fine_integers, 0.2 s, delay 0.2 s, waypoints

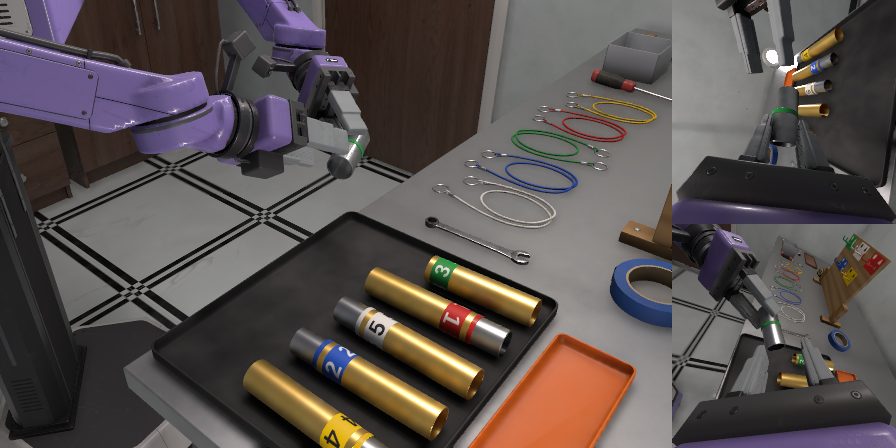R 444 -419 212, 77 42 -48, 63 -57 52, 47. L 497 -338 179, 16 -93 -32, -27 27 -92, 35. Camera 323 -1074 553, 17 81 -56, 98 -21 0
44355,-41863,21188,22276,14153,15651,4681,49662,-33824,17932,5022,-24775,18147,3485

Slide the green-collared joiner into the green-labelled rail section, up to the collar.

46506,-42923,19955,23443,11299,15515,4681,50655,-30288,14457,7004,-26072,18430,2479
